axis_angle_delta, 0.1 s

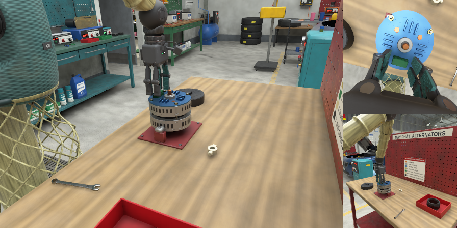R 677 -188 163, 0 0 -100, -36 -93 0, 53. Camera 802 -954 424, -10 90 -42, 100 9 -4

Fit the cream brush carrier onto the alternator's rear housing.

position: 0.6 -0.6 2.6; rotation: -0.10 0.09 0.99 3.5
